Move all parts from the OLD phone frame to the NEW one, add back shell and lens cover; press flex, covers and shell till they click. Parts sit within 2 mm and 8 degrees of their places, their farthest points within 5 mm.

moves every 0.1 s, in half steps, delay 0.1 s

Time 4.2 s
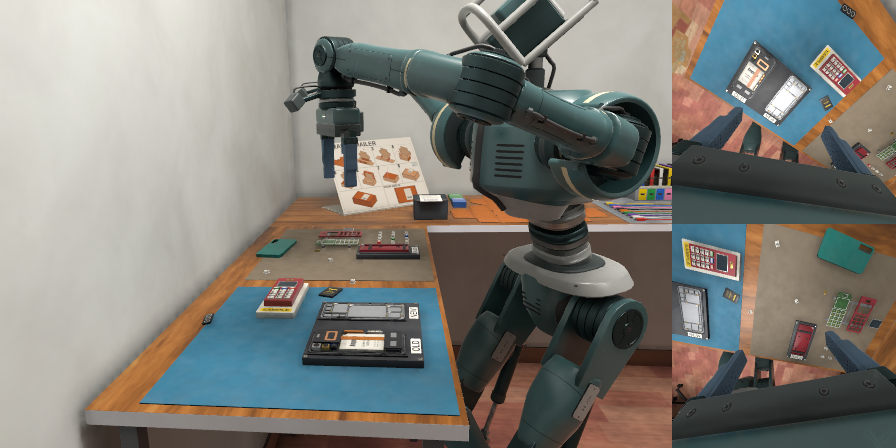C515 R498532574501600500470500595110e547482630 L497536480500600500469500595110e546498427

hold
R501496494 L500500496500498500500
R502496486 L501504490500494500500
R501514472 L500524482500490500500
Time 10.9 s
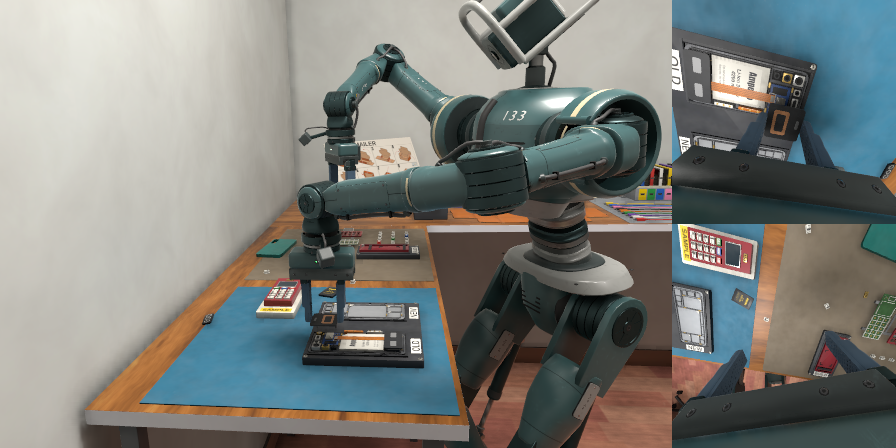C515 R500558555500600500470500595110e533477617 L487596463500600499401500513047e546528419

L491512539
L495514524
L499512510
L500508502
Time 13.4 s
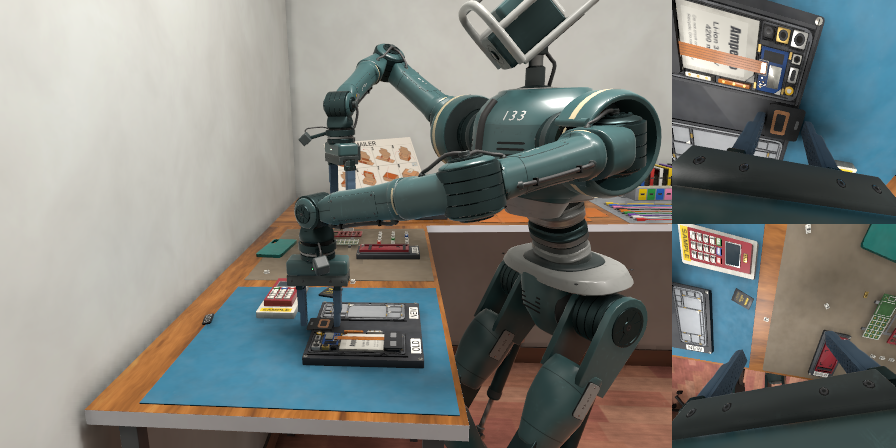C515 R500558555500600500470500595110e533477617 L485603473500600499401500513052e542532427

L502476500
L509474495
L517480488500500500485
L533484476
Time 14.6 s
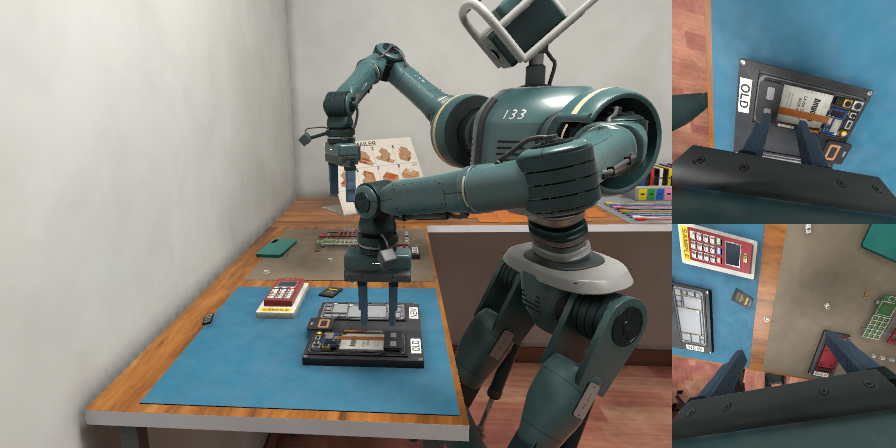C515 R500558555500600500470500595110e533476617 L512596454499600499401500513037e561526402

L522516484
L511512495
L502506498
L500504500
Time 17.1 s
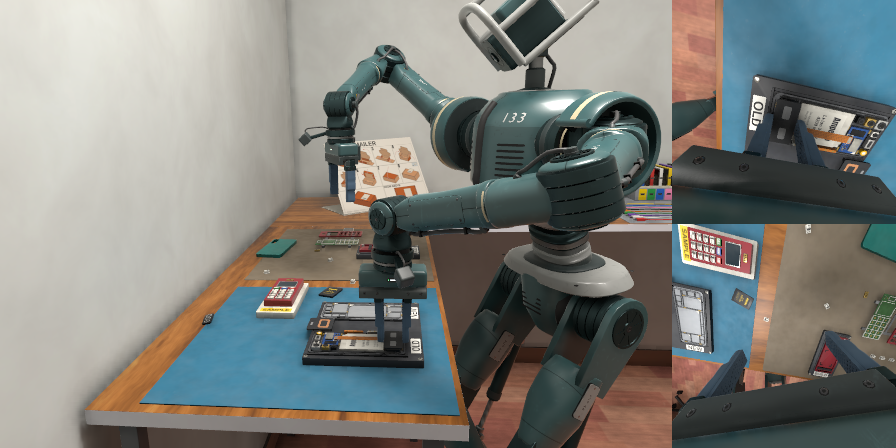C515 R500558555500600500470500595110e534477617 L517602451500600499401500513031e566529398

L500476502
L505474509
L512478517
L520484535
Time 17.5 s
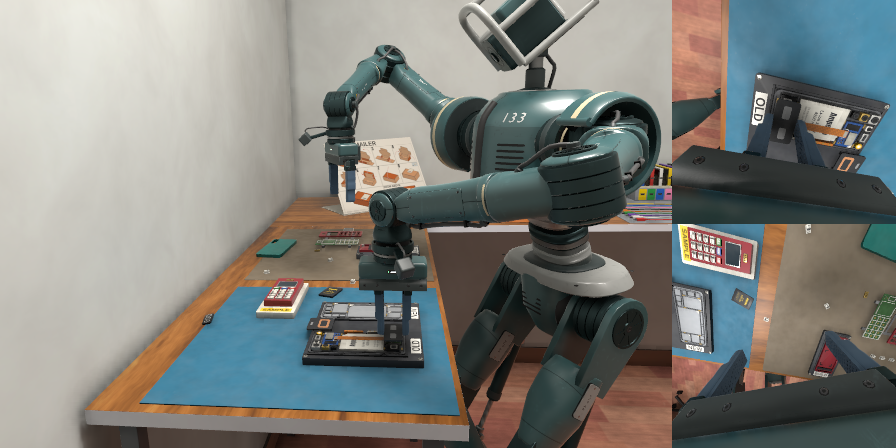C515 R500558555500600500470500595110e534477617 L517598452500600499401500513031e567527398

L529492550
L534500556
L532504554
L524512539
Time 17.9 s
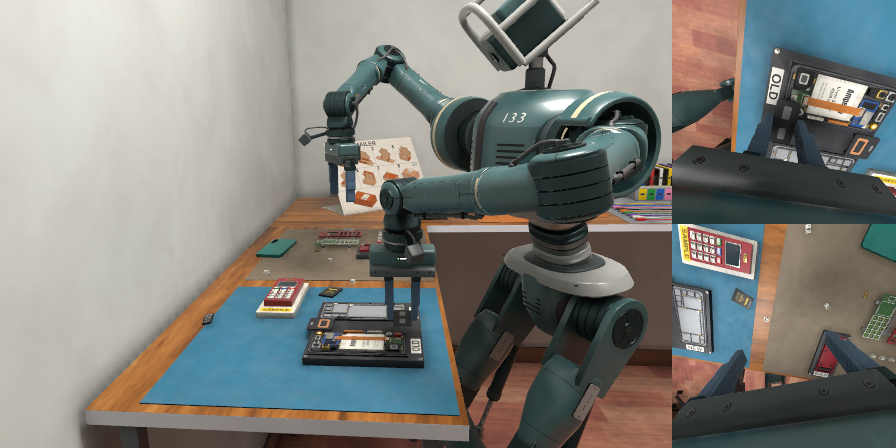C515 R500558555500600500470500595110e534477617 L523596462500600499401500513031e563527400

L515516524
L509514511
L502508504
hold
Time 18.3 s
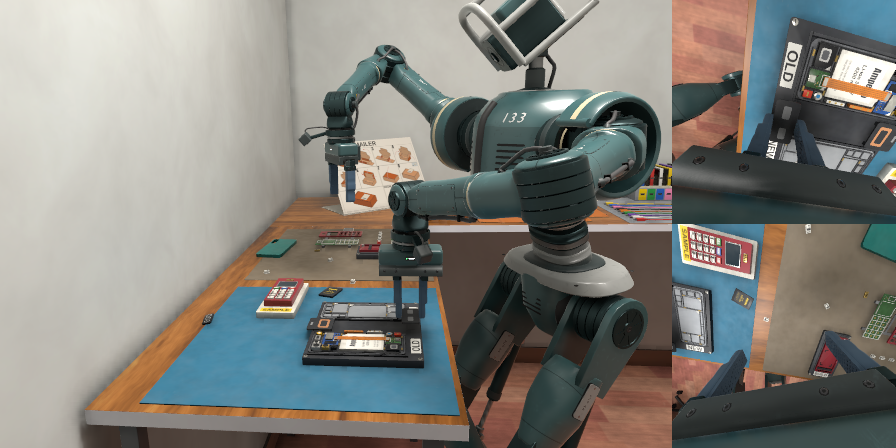C515 R500558555500600500470500595110e534477617 L527598468500600499401500513031e561529403

hold
L500500500
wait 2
L500508498500500500496
L500514498500500500509
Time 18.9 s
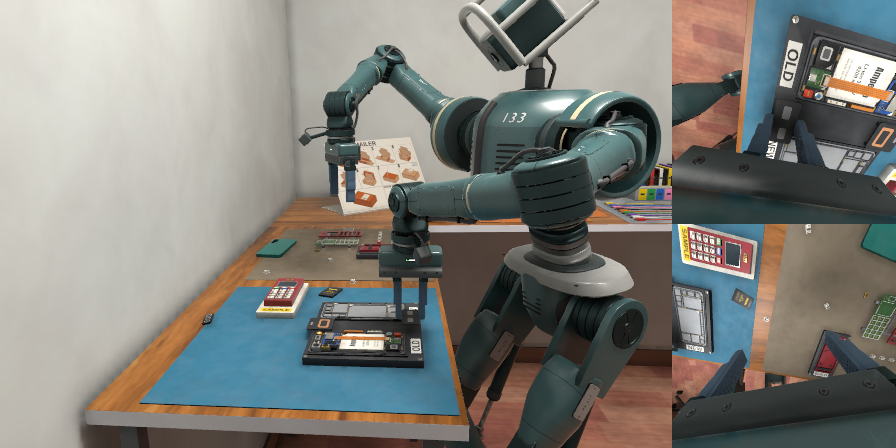C515 R500558555500600500470500595110e534477617 L527599468500600499401500513031e560529403

L500514500
L500514500
L500512500
L500508500
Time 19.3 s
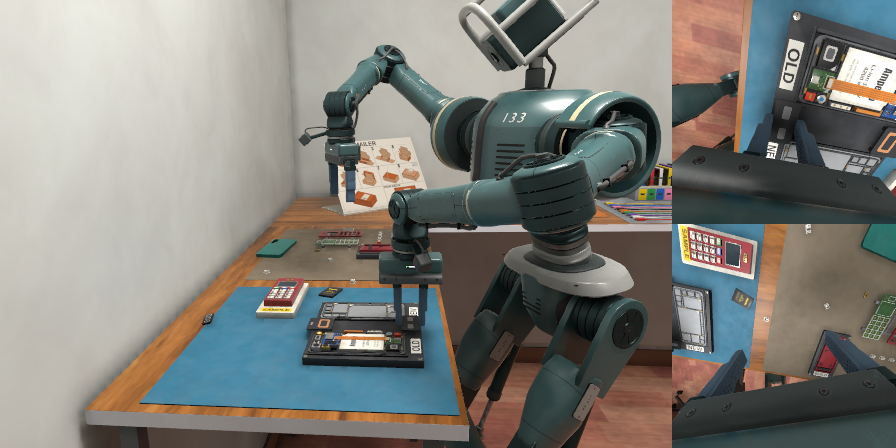C515 R500558555500600500470500595110e534477617 L527602468500600499401500513031e560531403

hold
hold
hold
L500500500500500500510
L500500500500500500505
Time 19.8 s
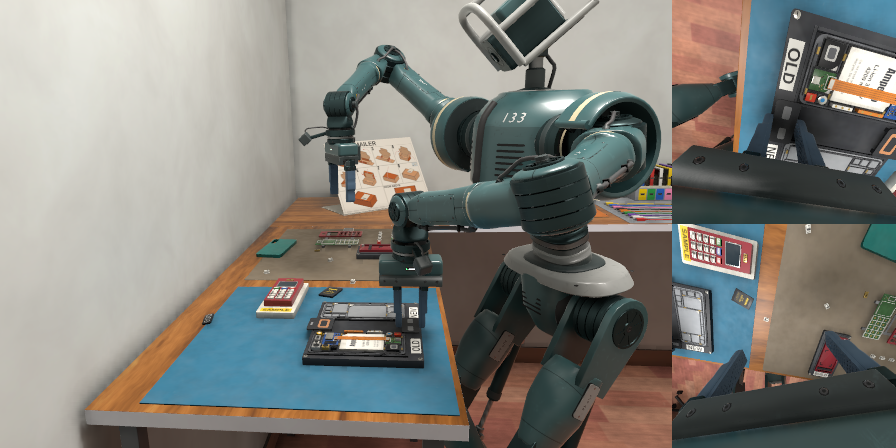C515 R500558555500600500470500595110e534477617 L527603468500600499401500513031e560532403

hold
hold
hold
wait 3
L500488500
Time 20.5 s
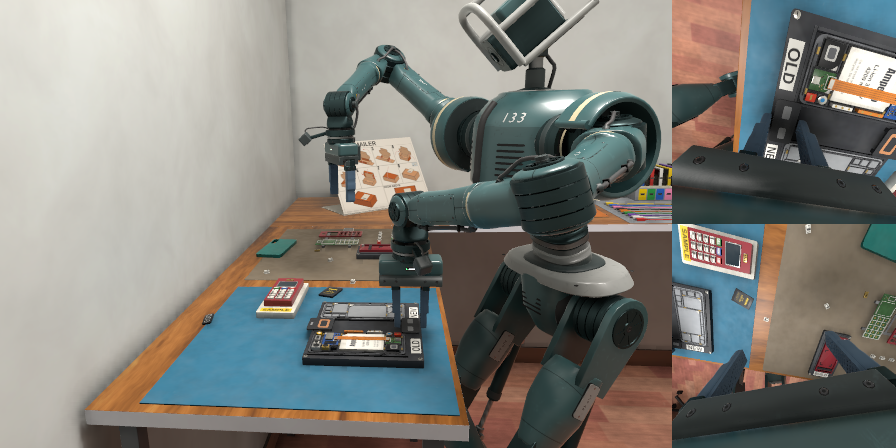C515 R500558555500600500470500595110e534477617 L527603468500600499401500513036e560532403

L498476500
L494478497500506500500
L490488497502514500482
L481492494502526500500
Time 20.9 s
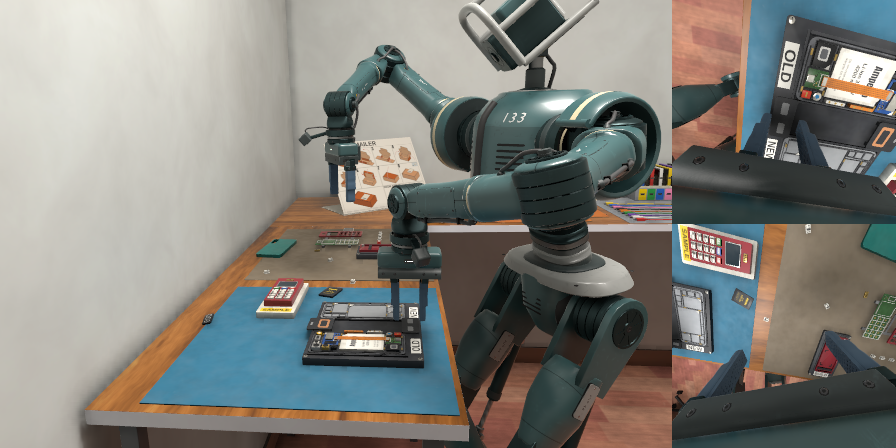C515 R500558555500600500470500595110e534477617 L526599467500600499401500516036e561530403

L471490489502538498500
L463490488504550498500
L459490485504556498500
L457492485504558498500e489486509
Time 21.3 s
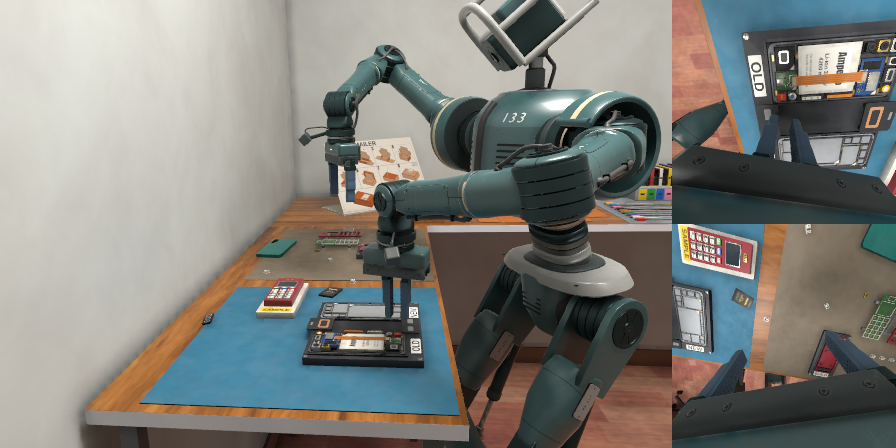C515 R500558555500600500470500595110e534477617 L519597465501600502411500546018e560528403

L457494485502560496500e487490511
L457496485502560496500e484500514
L457500485502560496500e484500514
L457500485502560496500
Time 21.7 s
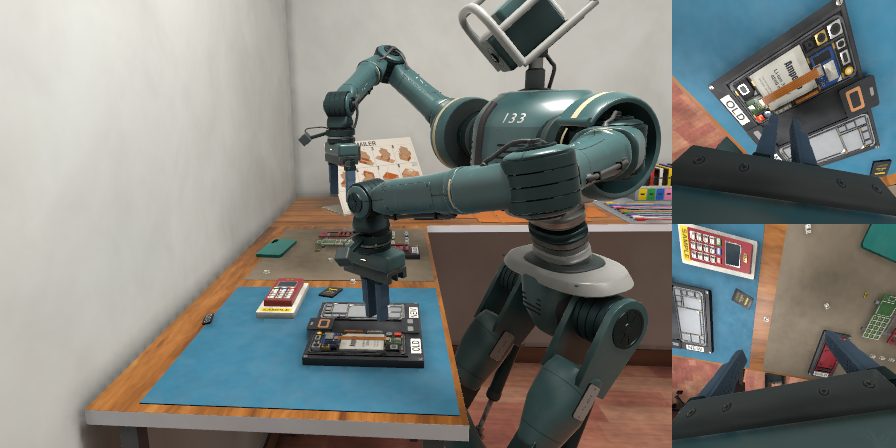C515 R500558555500600500470500595110e534478617 L510596462505600503440501580018e557527405

L455502485502560496500
L457504485500558496500
L459506485500558496500
L461508487500554498500
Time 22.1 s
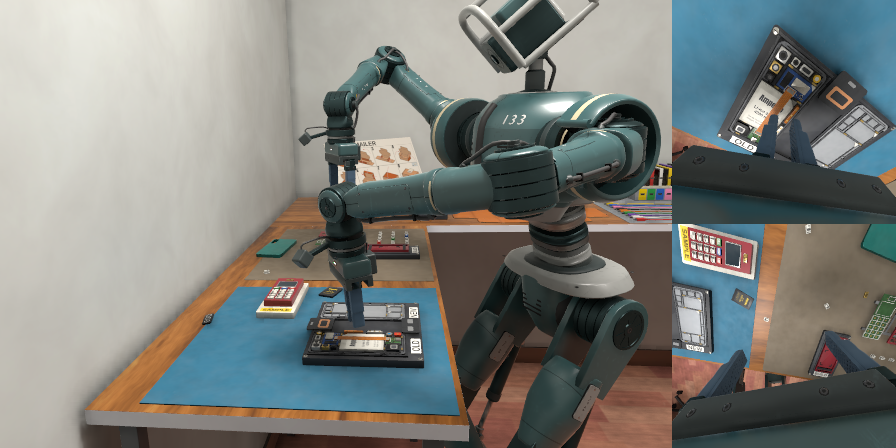C515 R500558555500600500470500595110e534478617 L500596458510599501480501598018e553528410

L467508488500544498500
L477508491498532498500
L487508494498520498500
L494508497500510500500
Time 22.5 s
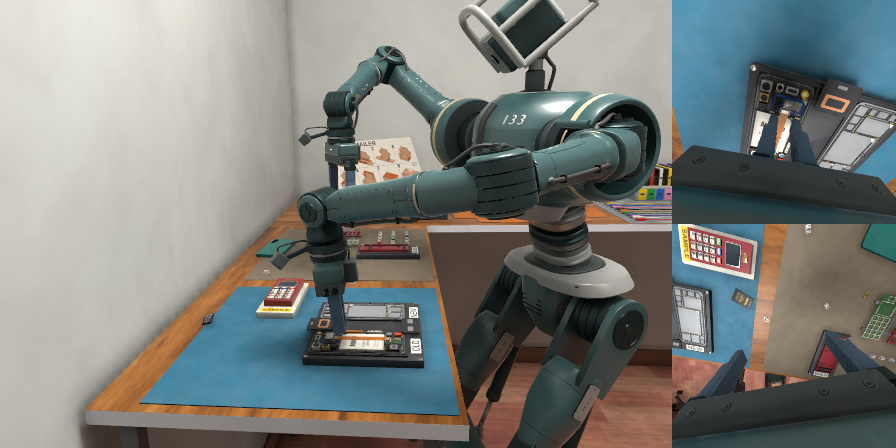C515 R500558555500600500470500595110e534478617 L494598456512599498510501600018e549529415

L498506500
hold
hold
hold
hold
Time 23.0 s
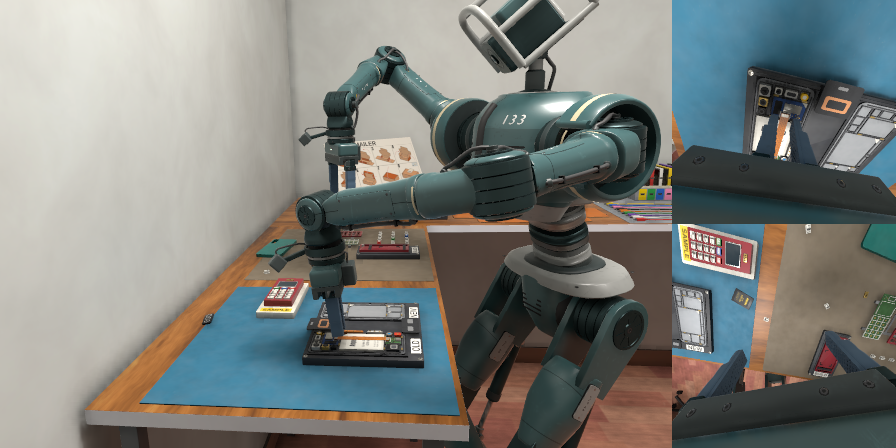C515 R500558555500600500470500595110e534478617 L494599456512599498512500599018e548530416

hold
L500504500
L500510500
L500512500
L500510500
L500508500
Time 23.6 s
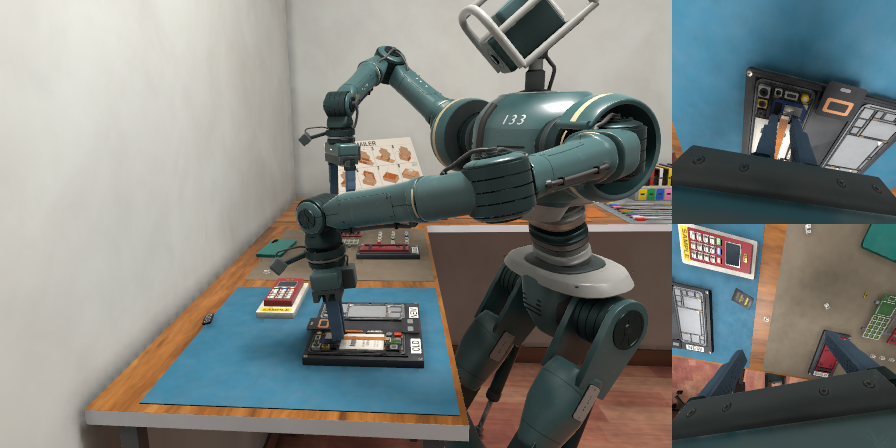C515 R500558555500600500470500595110e534478617 L494601456512599498512500599018e548530416

L500506500
hold
hold
L500500500502500500497
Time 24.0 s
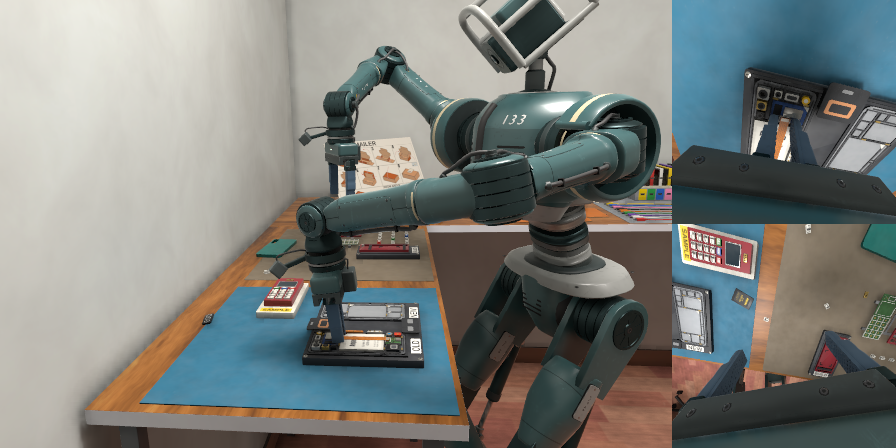C515 R500558555500600500470500595110e534478617 L494602456512599498512500599018e548531416

hold
L500500500500500500497
hold
L500500500500500500497
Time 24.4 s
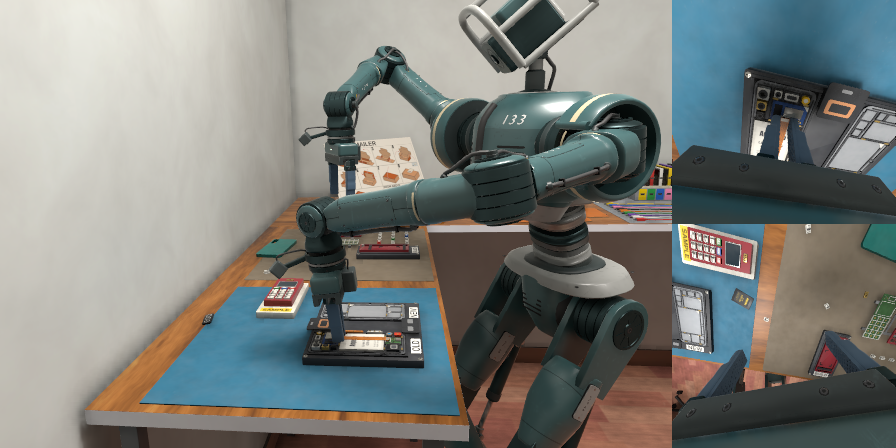C515 R500558555500600500470500595110e534478617 L494602456512599499512500599012e548531416

hold
hold
hold
L500488500
L500476502
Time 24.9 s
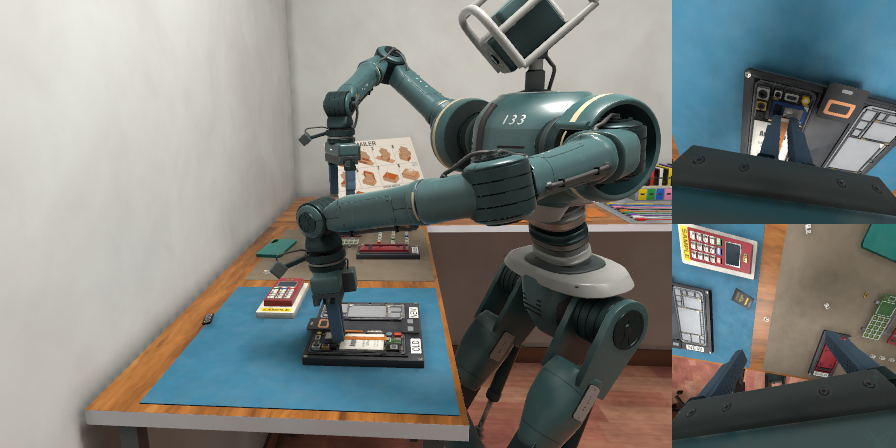C515 R500558555500600500470500595110e534478617 L494602456512599499512500599011e548531416

L501474508
L504482517
L508490531
L513494546
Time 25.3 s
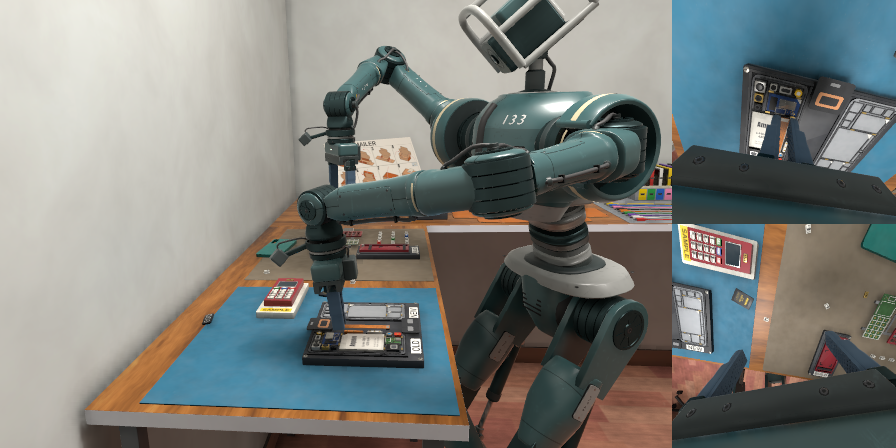C515 R500558555500600500470500595110e534478617 L494597458512599499512500599011e548529416

L514498554
L514504550
L510510537
L505514523
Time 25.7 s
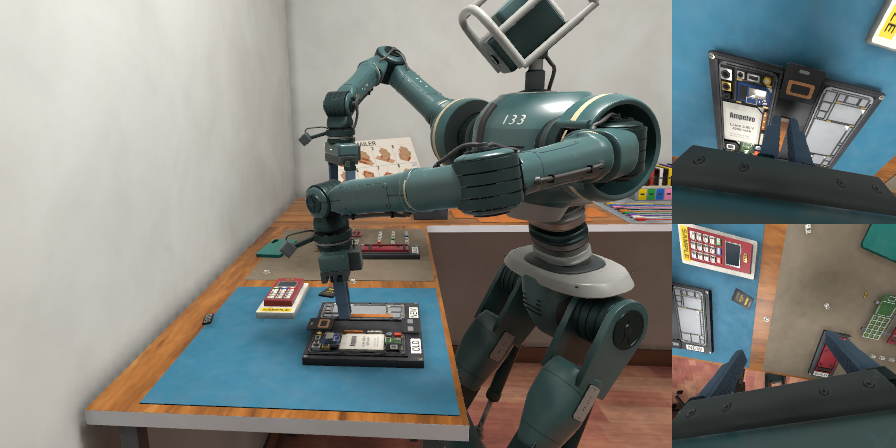C515 R500558555500600500470500595110e534478617 L497597468512599499512500599011e545529420

L503512510
L502508502
hold
hold
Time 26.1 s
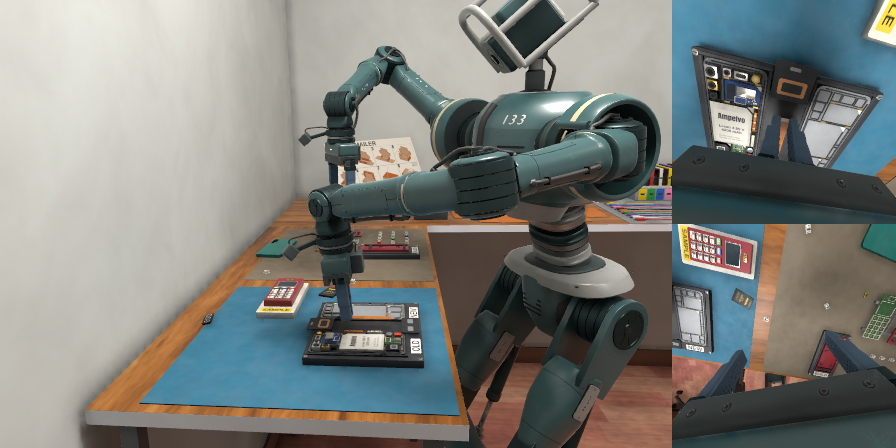C515 R500558555500600500470500595110e534478617 L498599471512599499512500599011e545530422

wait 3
L500506500
L502514498
L502516500
L500514500
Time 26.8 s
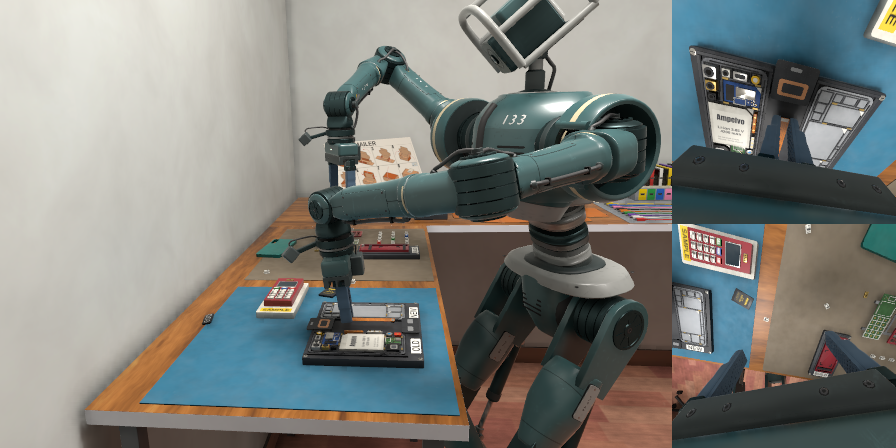C515 R500558555500600500470500595110e534478617 L498601471512599499512500599011e545531421

L500512500
L500508500
hold
hold
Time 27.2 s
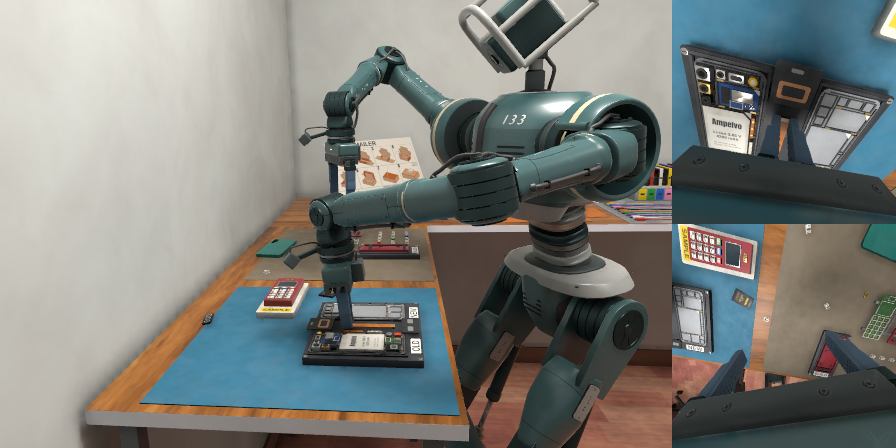C515 R500558555500600500470500595110e534478617 L498603471512599499512500599011e545532422

hold
L500500500500500500505
hold
hold
hold
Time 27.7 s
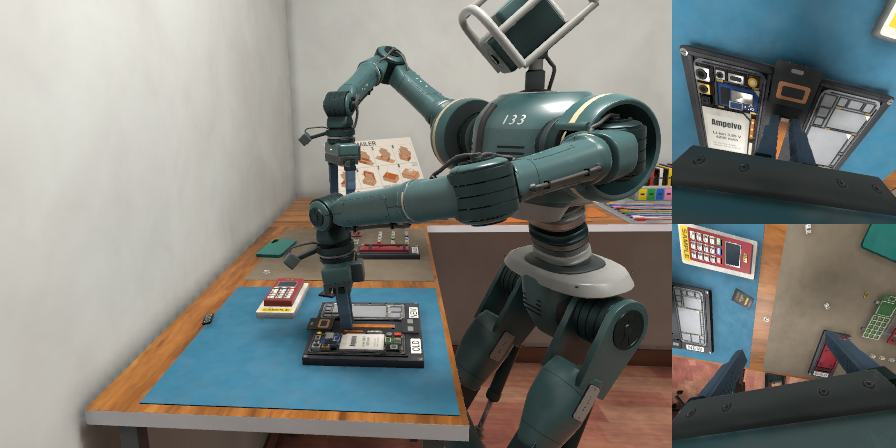C515 R500558555500600500470500595110e534478617 L498603471512599499512500599016e545532422

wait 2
L500488500
L500476498
L497474494500500502500
L491478487500500504513
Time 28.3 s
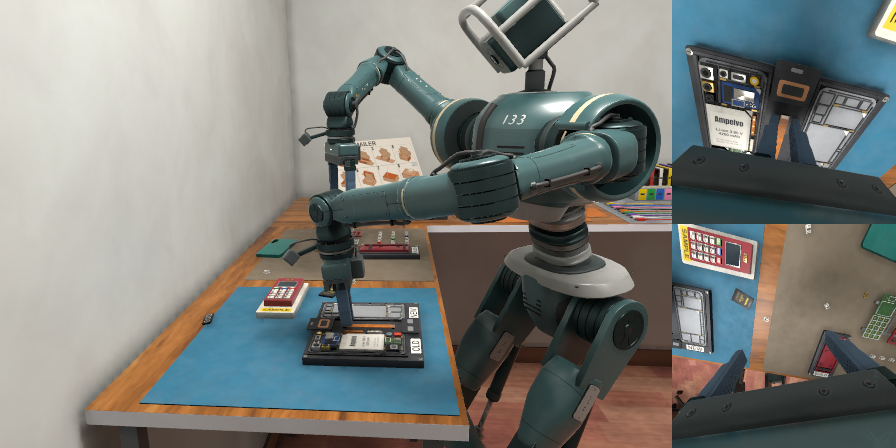C515 R500558555500600500470500595110e534478617 L498601471512599499512500599016e545531421

L481484474501500508500
L474488461503500510500
L473494457501500510500
L473500459501500510500e512490483
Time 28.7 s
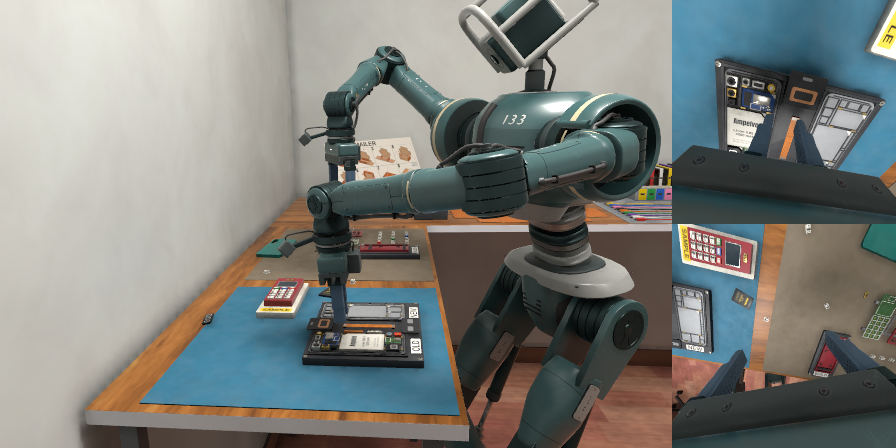C515 R500558555500600500470500595110e534478617 L494597466506600500512500599029e547529418

L479508469501500510500e507496489
L488512481
L495512491500500502500
L498508498
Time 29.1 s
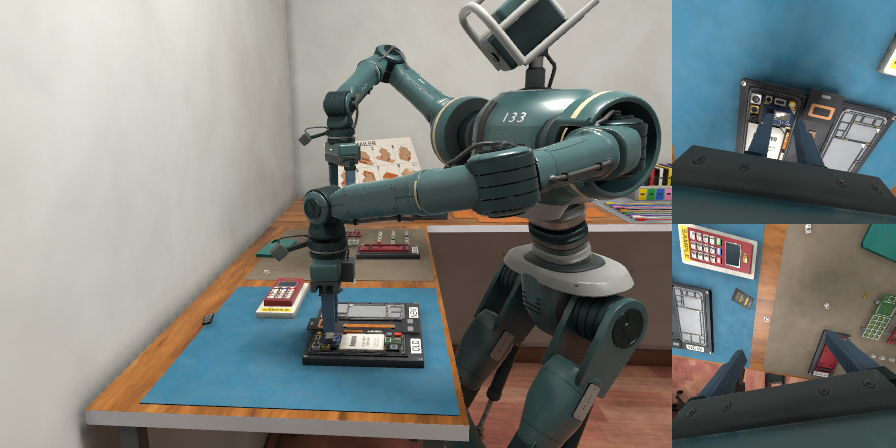C515 R500558555500600500470500595110e534477617 L490598459500600500512500599029e549528415

L500504500
hold
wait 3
L500504500
L500510502
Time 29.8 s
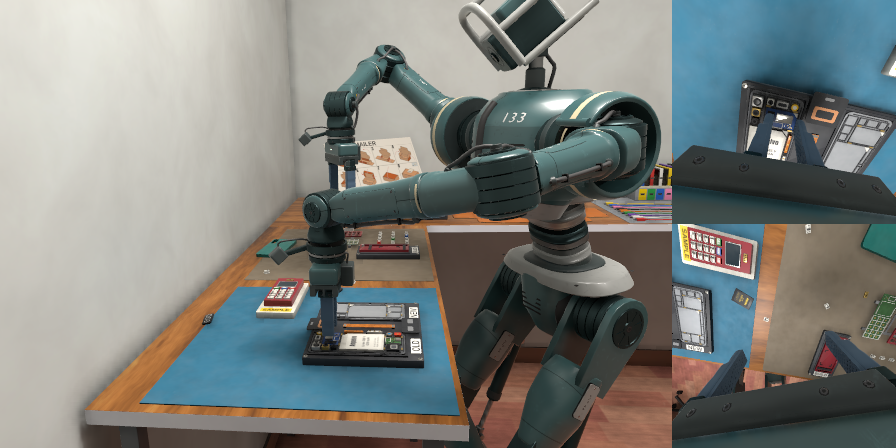C515 R500558555500600500470500595110e534477617 L490599458500600500512500599029e549529415

L500514502
L498512500
L500508498
L500506500
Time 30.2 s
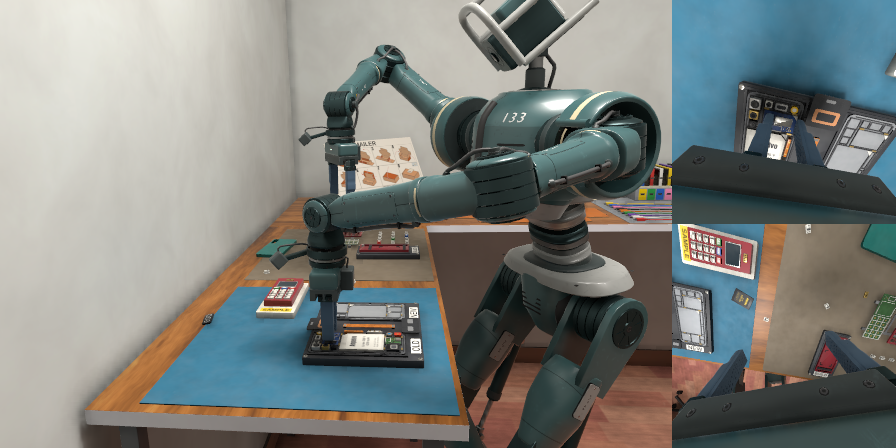C515 R500558555500600500470500595110e534477617 L490601459500600500512500599029e549530416

hold
hold
L500500500500500500497
hold
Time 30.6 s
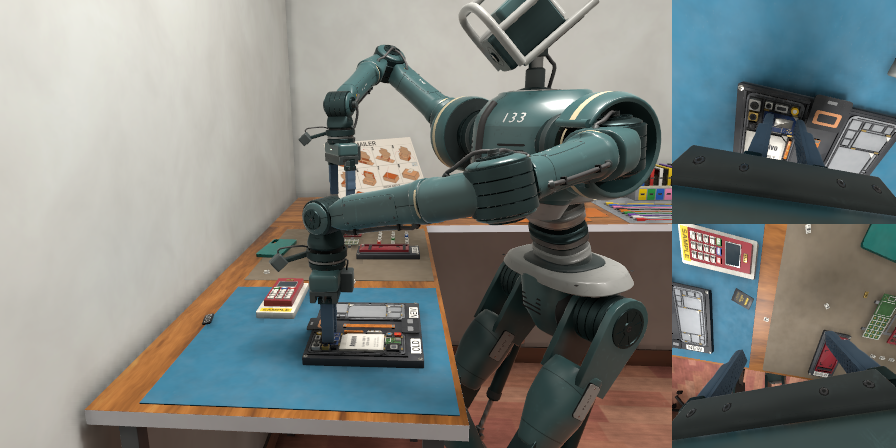C515 R500558555500600500470500595110e534477617 L489602459500600500512500599029e549531416

L500500500500500500497
hold
L500500500500500500497
hold
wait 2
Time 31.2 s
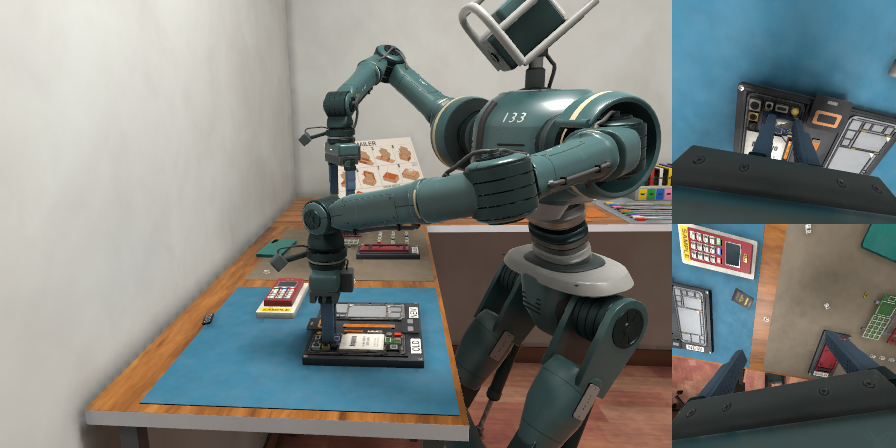C515 R500558555500600500470500595110e534477617 L489602459500600500512500599023e549531416

L500488500
L500476502
L501474510
L503480525
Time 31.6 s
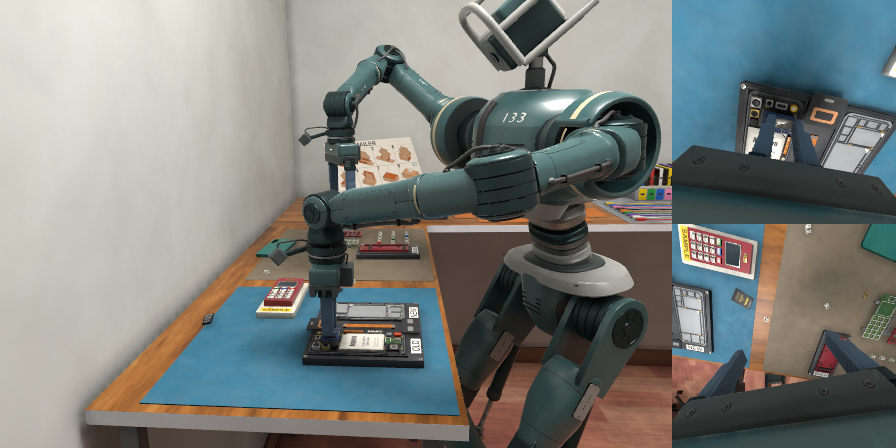C515 R500558555500600500470500595110e534477617 L490599459500600500512500599023e549529415

L506484549
L510488572
L514494590
L513498598
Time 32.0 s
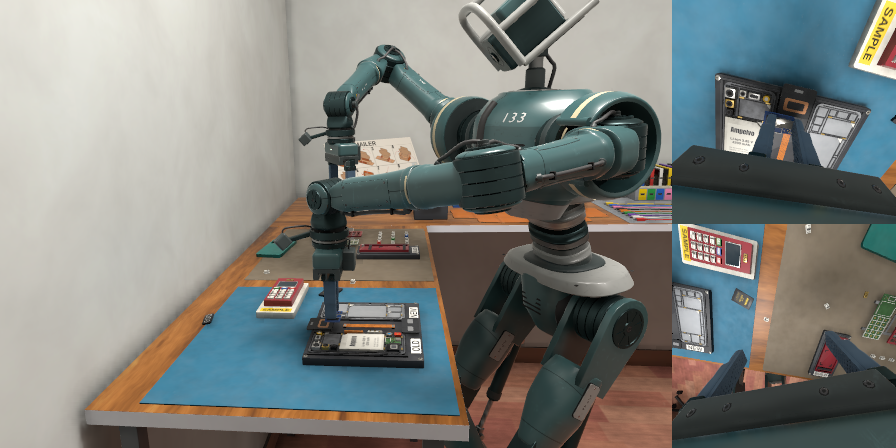C515 R500558555500600500470500595110e534477617 L491596471500600500512500599023e546528420

L513502594
L511508580
L508514555
L504516533
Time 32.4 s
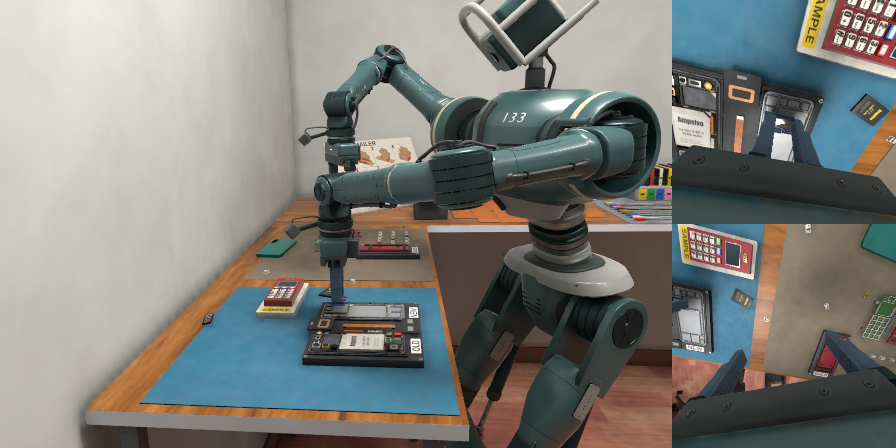C515 R500558555500600500470500595110e534477617 L494596489500600499512501599023e539529431

L500512514
L500506504
L500502500
hold
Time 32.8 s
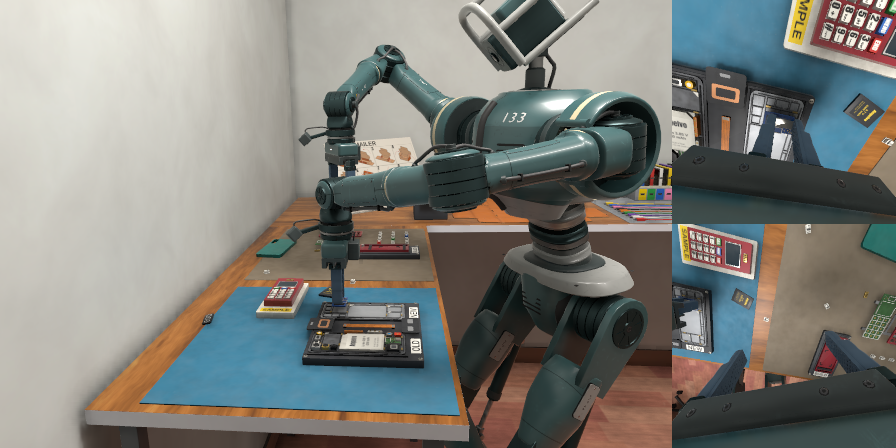C515 R500558555500600500470500595110e534477617 L494599493500600500512500599023e538530434

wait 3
L500506500
L500510500
L500512500
L500512500
